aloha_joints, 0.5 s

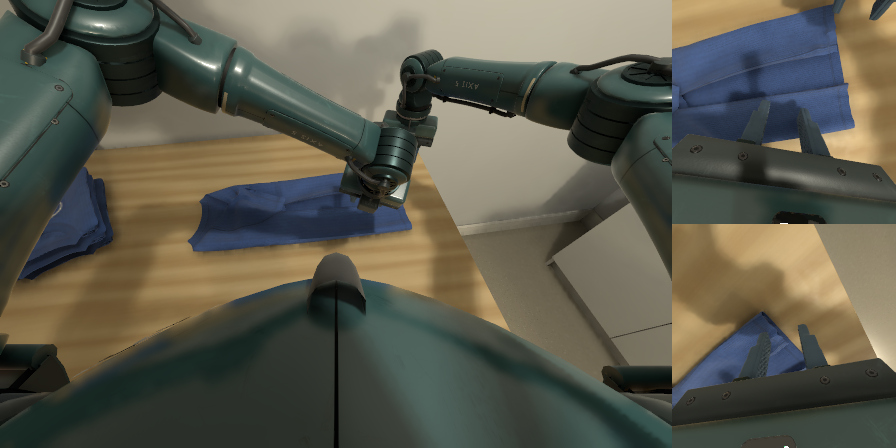R joints 89 19 -106 55 -80 79 -128, 589 -158 54, -5 -1 -100, -28 -96 2, 37. L joints 103 -3 -117 95 -106 68 87, 457 -61 72, 43 4 -90, -25 -95 -17, 37. Torso joints 343. Base. Head 0 54. Camera 102 0 480, 58 0 -81, 0 -100 0
[1.797, -0.049, -2.050, 1.652, -1.843, 1.179, 1.514, 0.34, 1.559, 0.324, -1.847, 0.959, -1.391, 1.382, -2.242, 0.34, 0.343, 0.000, 0.000, 0.000, 0.001, 0.950]

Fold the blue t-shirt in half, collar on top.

[1.673, -0.293, -2.041, 1.457, -1.997, 1.311, 1.960, 0.36, 1.546, 0.296, -1.852, 0.986, -1.462, 1.270, -2.512, 0.36, 0.342, 0.000, 0.000, 0.000, 0.001, 0.950]
